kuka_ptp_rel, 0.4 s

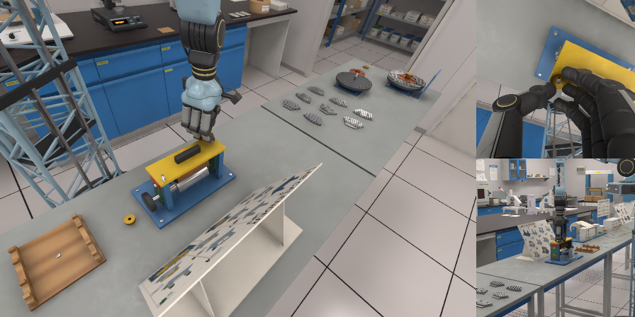R joints 26 61 22 125 78 -19 12, 532 -37 177, 1 1 -100, -23 -97 -1, 9, tips 0 -11 171, 30 17 177, 0 21 178, -30 7 173. Torso joints 884. Camera 700 -562 626, -8 70 -71, 97 20 9

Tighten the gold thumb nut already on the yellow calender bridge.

PTP_REL {A1 1.90, A2 0.94, A3 2.41, A4 -0.38, A5 1.32, A6 -2.28, A7 13.60}
GRIP(0.0)
SET_thumb({thumb_x 0.0, thumb_y 1.2, thumb_z -0.2})
SET_middle({middle_x 0.0, middle_y 1.8, middle_z 0.7})
